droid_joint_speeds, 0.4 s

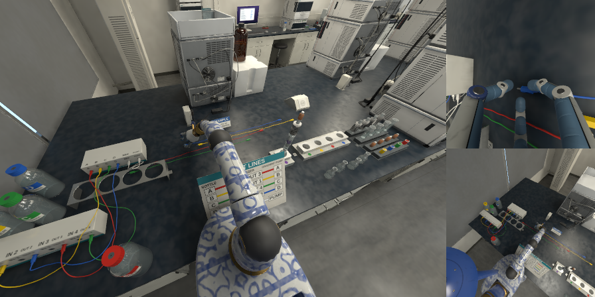R joints 1 77 0 47 -126 -43 -92, 788 118 40, 41 53 -74, -44 -60 -67, 29, tips 0 -23 147, 19 11 146, -20 11 146. Torso joints 575. Base. Camera 14 124 796, 62 -23 -75, -35 -94 0

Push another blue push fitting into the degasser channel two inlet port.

[-0.01, 0.15, -0.02, -0.18, -0.01, -0.04, 0.02, 0.79, 0.000, 0.000, 0.000, 0.000, 0.000, 0.000, 0.000, 0.000, 0.000, 0.000, 0.000, 0.000, 0.000]
